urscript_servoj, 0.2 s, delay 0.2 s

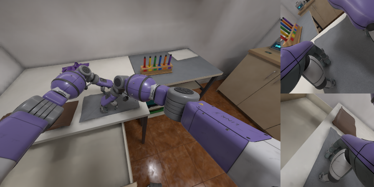R joints 88 -6 -84 49 97 -57 -61, 471 186 815, 0 0 -100, -26 97 0, 40, tips 15 19 124, 21 74 125, 4 74 125, -12 75 122. L joints 79 28 -44 42 86 -71 -80, 610 220 816, 5 1 -100, -26 96 -1, 40, tips 15 -19 124, 24 -74 125, 6 -74 125, -10 -40 66. Torso joints 445. Base. Head 0 49. Camera 157 -1 1327, 66 0 -75, 0 -100 0
servoj([1.5334, -0.1097, -1.4707, 0.8527, 1.6935, -1.0012, -1.0728]) # right
rq_move(149) # right
set_thumb([0.015, 0.019, 0.124]) # right
set_index([0.021, 0.074, 0.125]) # right
set_middle([0.004, 0.074, 0.125]) # right
set_ring([-0.012, 0.075, 0.122]) # right
servoj([1.3723, 0.4843, -0.7597, 0.7381, 1.4991, -1.2466, -1.3966]) # left
rq_move(149) # left
set_thumb([0.015, -0.019, 0.124]) # left
set_index([0.024, -0.074, 0.125]) # left
set_middle([0.006, -0.074, 0.125]) # left
set_ring([-0.010, -0.040, 0.066]) # left
set_torso([0.445])
set_base([0.000, 0.000, 0.0000])
set_head([0.0015, 0.8503])

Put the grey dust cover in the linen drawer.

servoj([1.5300, -0.1113, -1.4705, 0.8445, 1.6941, -1.0022, -1.0802]) # right
rq_move(171) # right
set_thumb([0.015, 0.024, 0.124]) # right
set_index([0.021, 0.070, 0.125]) # right
set_middle([0.004, 0.070, 0.125]) # right
set_ring([-0.012, 0.070, 0.122]) # right
servoj([1.3754, 0.4774, -0.7613, 0.7201, 1.4976, -1.2458, -1.4068]) # left
rq_move(170) # left
set_thumb([0.015, -0.024, 0.124]) # left
set_index([0.024, -0.070, 0.125]) # left
set_middle([0.006, -0.070, 0.125]) # left
set_base([0.000, 0.000, 0.0001])
